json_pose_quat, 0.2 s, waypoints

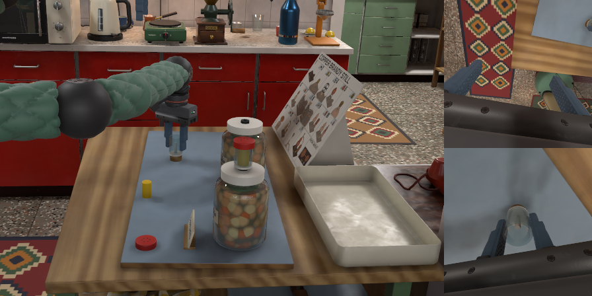R 747 391 61, 0 1 -100, -87 50 0, 37. L 618 683 377, 0 0 -100, 0 -100 0, 110. Camera 862 -1163 661, 1 93 -36, 100 0 4
{"right": {"position": [0.747, 0.391, 0.061], "rotation": [0.001, -0.501, 0.866, 0.003], "gripper": 0.037}, "left": {"position": [0.618, 0.683, 0.377], "rotation": [0.001, -1.000, 0.000, 0.000], "gripper": 0.110}}

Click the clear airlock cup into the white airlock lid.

{"right": {"position": [0.747, 0.391, 0.070], "rotation": [0.000, -0.531, 0.848, 0.003], "gripper": 0.000}, "left": {"rotation": [0.001, -1.000, -0.002, 0.000]}}
